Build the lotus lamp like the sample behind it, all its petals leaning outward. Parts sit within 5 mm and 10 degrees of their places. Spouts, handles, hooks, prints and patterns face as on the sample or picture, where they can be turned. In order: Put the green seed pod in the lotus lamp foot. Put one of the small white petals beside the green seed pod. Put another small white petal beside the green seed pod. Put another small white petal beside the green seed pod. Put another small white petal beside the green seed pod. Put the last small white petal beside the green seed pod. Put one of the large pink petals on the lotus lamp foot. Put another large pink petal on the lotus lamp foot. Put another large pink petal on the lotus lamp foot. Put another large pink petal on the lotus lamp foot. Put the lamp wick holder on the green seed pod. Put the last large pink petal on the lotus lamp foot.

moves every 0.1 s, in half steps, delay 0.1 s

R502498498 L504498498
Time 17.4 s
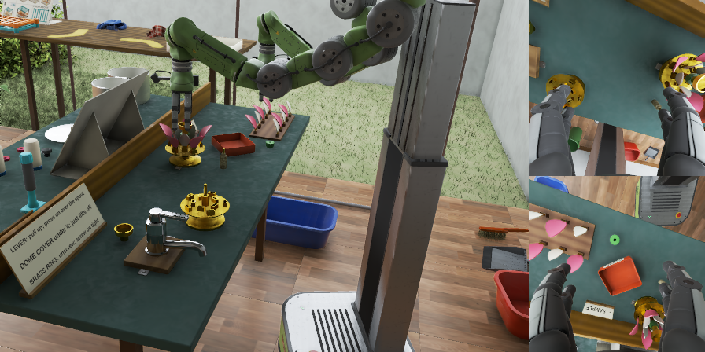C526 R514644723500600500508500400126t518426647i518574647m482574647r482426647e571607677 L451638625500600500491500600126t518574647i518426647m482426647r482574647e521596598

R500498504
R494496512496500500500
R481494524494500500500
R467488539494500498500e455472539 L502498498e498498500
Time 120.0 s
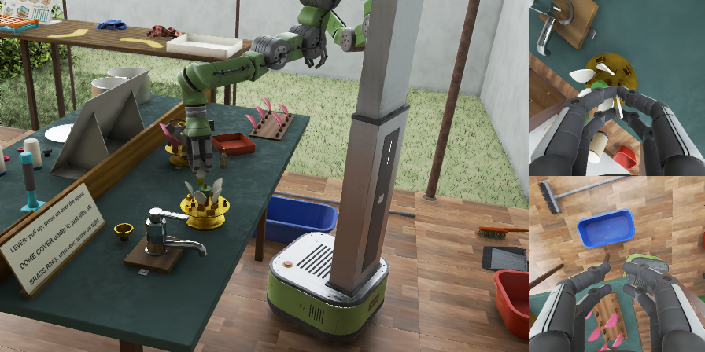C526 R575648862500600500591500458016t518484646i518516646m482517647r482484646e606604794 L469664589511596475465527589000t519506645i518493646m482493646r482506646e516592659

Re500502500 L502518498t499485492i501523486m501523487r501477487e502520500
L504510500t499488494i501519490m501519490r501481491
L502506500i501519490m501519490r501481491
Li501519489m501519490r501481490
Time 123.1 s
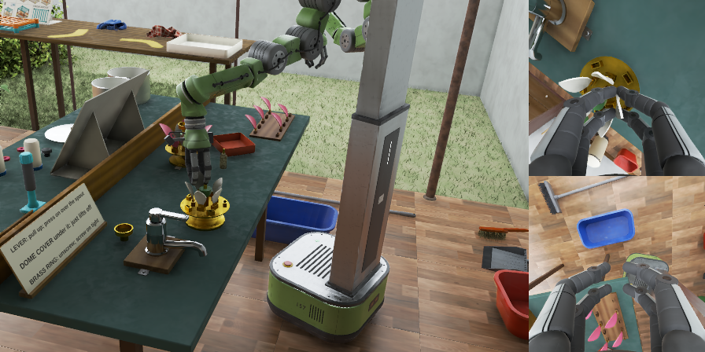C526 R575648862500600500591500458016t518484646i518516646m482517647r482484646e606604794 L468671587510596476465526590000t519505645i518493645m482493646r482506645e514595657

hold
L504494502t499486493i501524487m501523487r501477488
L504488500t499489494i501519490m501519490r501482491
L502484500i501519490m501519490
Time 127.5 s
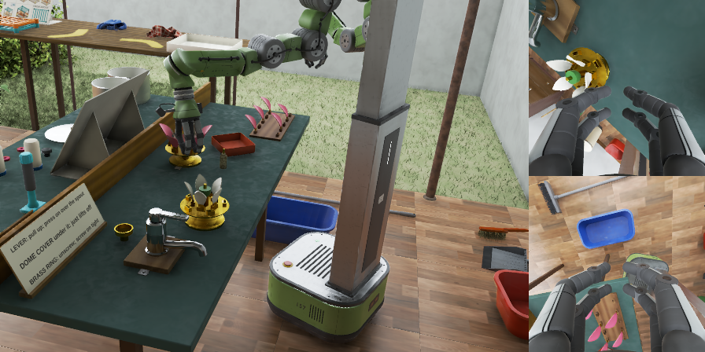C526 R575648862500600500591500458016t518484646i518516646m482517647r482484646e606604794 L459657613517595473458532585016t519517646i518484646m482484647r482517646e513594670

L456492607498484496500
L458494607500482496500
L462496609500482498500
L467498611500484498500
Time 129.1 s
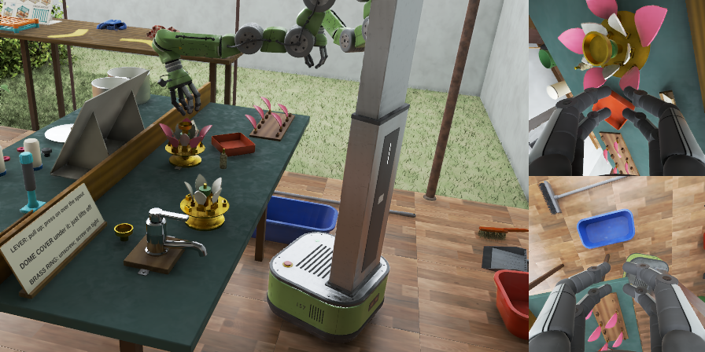C526 R575648862500600500591500458016t518484646i518516646m482517647r482484646e606604794 L448659706538590479430543557016t519517646i518484646m482484647r482517646e499591706

R502498498 L536510609498484496500
L540512605498484496500
L544510605498486496500
L548512603498486496500
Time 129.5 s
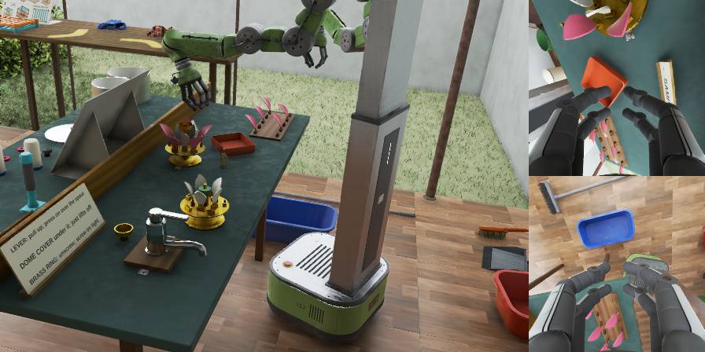C526 R575648862500600500591500458016t518484646i518516646m482517647r482484646e606604794 L455661728543588481425546548016t519517646i518484646m482484647r482517646e501593715

L554512601498486494500e511508542
L558514599498486494500e513506542
L560514595496488494500e515502542
L564516593496488496500e517508540
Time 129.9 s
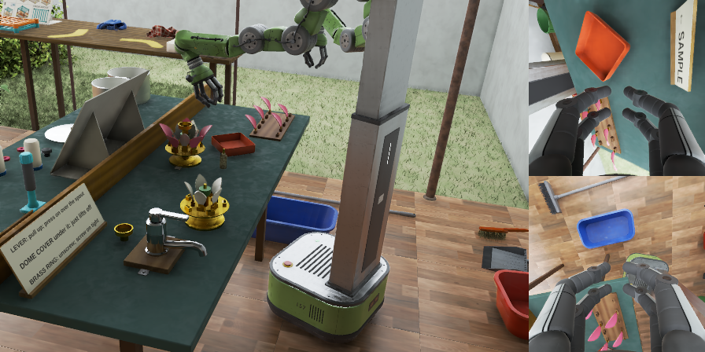C526 R575648862500600500591500458016t518484646i518516646m482517647r482484646e606604794 L467664749547586483423550540016t519517646i518484646m482484647r482517646e504595724

L566514592496488496500e519508540
L570516590496486494500
L572518588496486494500
L572520586496488496500e521514538
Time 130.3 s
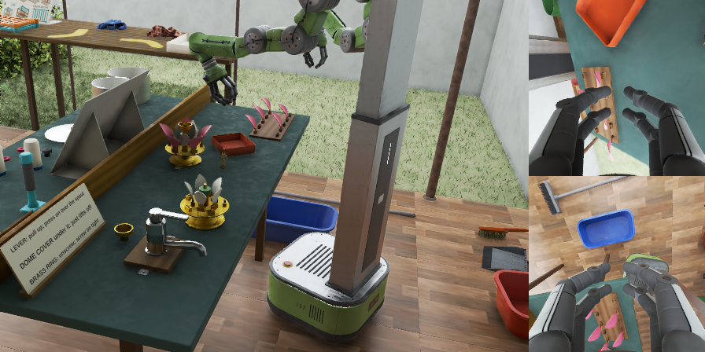C526 R575648862500600500591500458016t518484646i518516646m482517647r482484646e606605794 L481668768552584483422554531016t519517646i518484646m482484647r482517646e508597732

L574524582496488496500
L576526578498488496500
L577534566498490496500
L573536550498492496500
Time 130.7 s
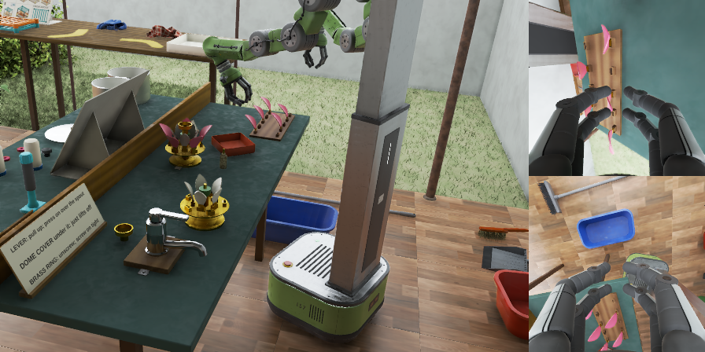C526 R575648862500600500591500458016t518484646i518516646m482517647r482484646e606604794 L497673785555582485421558523016t519517646i518484646m482484647r482517646e513601740

L563540525
L552538507
L538530497502498500500
L524520493
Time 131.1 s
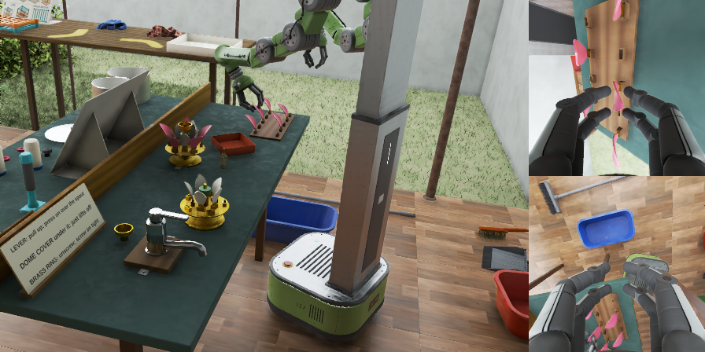C526 R575648862500600500591500458016t518484646i518516646m482517647r482484646e606604794 L509681790557581485422559520016t519517646i518484646m482484647r482517646e519608742

L514514492
L510510494
hold
L502500498
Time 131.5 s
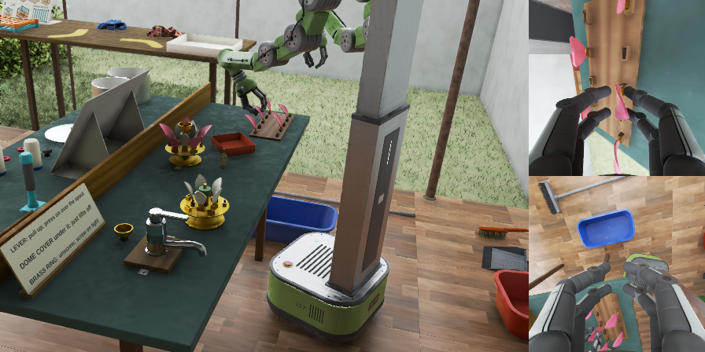C526 R575648862500600500591500458016t518484646i518516646m482517647r482484646e606604794 L512684789557581486422559519016t519517646i518484646m482484647r482517646e522611740

hold
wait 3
L500500494
hold
hold
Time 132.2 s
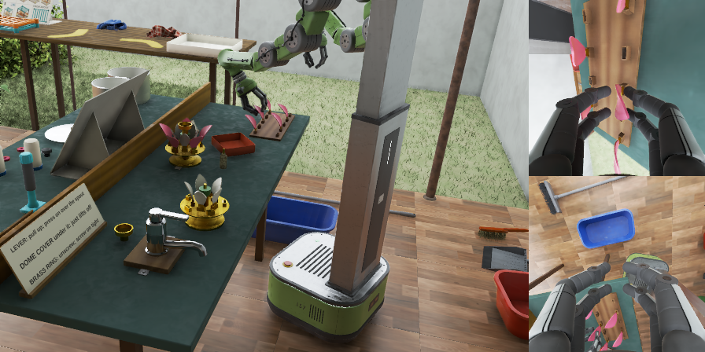C526 R575648862500600500591500458016t518484646i518516646m482517647r482484646e606604794 L512684789557581486422559519016t519517646i518484646m482484647r482517646e522611740

hold
L500500496t500496500i500504500m500505500r500496500
L500500494
Lt500496500i500504500m500505500r500496500
Lt500496500i500504500m500505500r500496500
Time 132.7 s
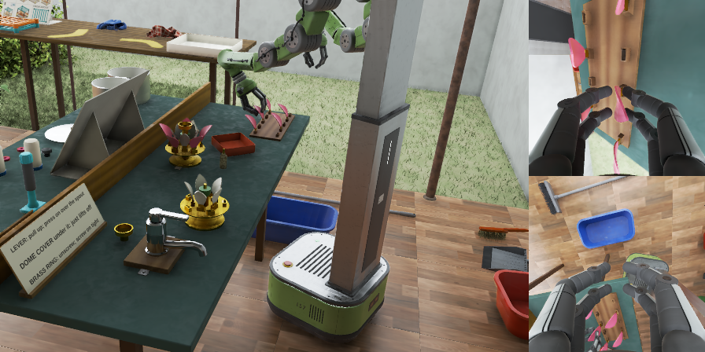C526 R575648862500600500591500458016t518484646i518516646m482517647r482484646e606604794 L512684789557581486422559519011t519514646i518486646m482487647r482514646e522611740

Lt500496500i500504500m500505500r500496500
L502496498t500496500i500504500m500505500r500496500
L500488498t500496500i500505500m500500499r500495500
L500474498t500498500i500505500m500500499r500495500
